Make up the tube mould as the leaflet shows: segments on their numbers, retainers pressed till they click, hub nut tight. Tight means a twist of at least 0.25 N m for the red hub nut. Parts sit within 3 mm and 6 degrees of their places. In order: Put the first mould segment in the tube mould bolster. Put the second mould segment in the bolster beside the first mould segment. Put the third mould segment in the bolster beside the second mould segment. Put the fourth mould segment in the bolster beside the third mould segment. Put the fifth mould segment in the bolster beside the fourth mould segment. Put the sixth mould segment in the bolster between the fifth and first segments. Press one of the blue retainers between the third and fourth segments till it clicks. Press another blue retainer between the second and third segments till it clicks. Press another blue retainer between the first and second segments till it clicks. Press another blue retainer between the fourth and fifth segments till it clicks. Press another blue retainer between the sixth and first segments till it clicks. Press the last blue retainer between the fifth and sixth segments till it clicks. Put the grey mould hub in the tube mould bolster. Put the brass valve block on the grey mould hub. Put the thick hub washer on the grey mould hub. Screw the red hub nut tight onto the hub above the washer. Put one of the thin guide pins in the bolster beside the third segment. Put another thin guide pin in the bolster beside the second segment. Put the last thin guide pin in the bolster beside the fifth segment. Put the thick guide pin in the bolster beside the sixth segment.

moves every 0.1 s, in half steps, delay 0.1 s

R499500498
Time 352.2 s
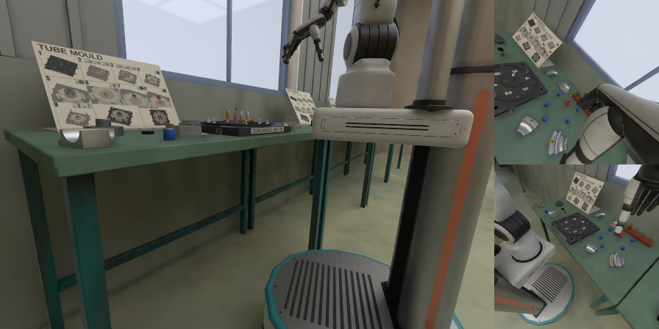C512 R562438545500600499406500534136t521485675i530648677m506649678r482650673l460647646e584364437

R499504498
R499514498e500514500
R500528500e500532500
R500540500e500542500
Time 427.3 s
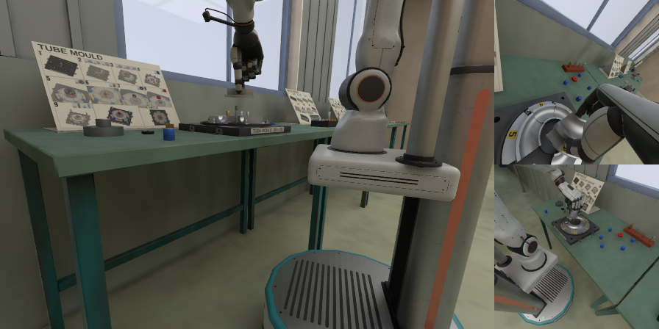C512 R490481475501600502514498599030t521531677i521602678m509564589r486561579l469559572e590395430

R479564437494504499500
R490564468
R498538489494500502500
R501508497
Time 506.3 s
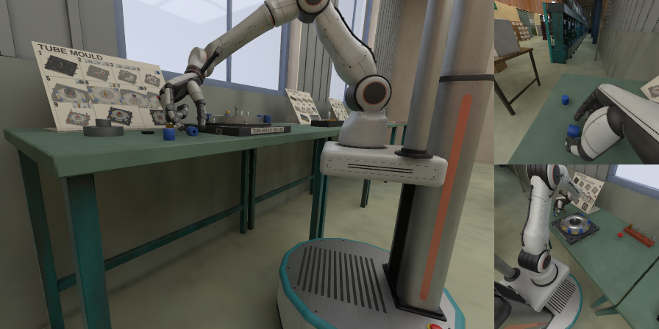C512 R457513421537584461426501433024t521535676i522598678m509562605r486557594l470555585e547412464

R501514502
R503508501
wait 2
Rt499505500i499496500
hold
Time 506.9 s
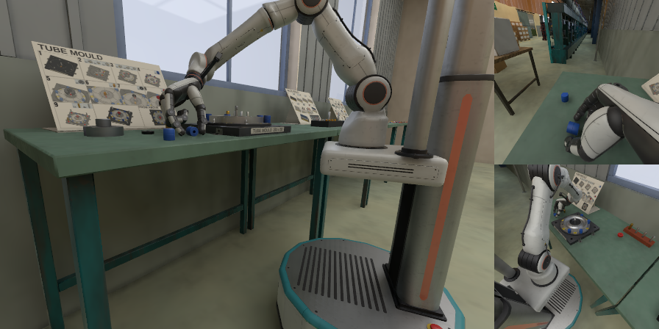C512 R457515422536584461426501433024t522534676i522598678m509562605r486557594l470555585e546413464

Ri500495500
Rt499504500i500494500
Rt499504500i500494500
Ri500494500
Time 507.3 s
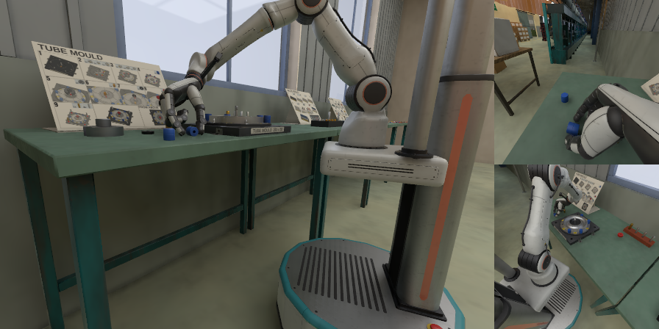C512 R457515422536584460425500433019t523538677i522595679m509562605r486557594l470555585e546413464

Rt498505500i500493500
Rt498504500i500492499
Rt498505500i500491499
Rt499502499i500497499
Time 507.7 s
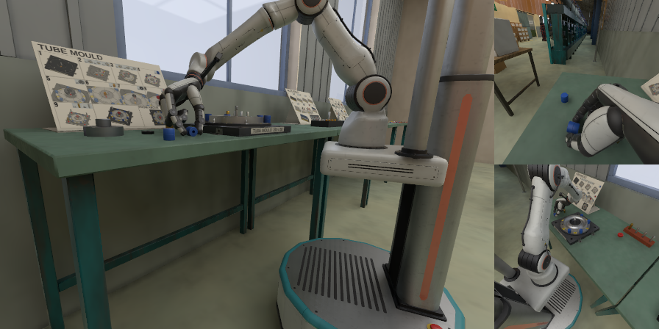C512 R457515422536584460425500433011t523543677i522589679m509562605r486557594l470555585e546413464

Rt499506498i501492498m500500499r500500499l500500499
Rt499513496i502486495m500500495r500500496l501500496
Rt500519495i503481494
Rt500518495m500500495r500500496l501501496
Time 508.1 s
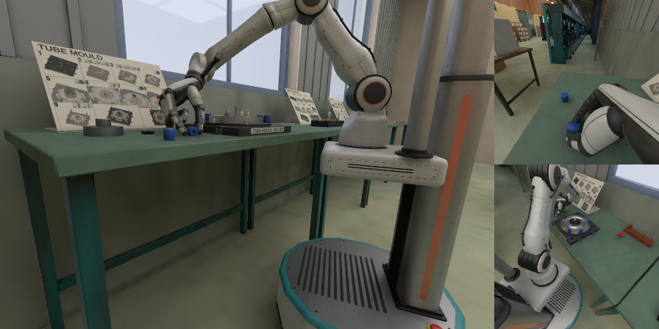C512 R457515422536584460425500433009t523544676i522587678m509562604r486557592l470556583e546413464

Rm500500496r500500496l501501496
Rm500500496r500500496
Rm500500496r500501496l500501497
Rm500500496r500501496l500501497
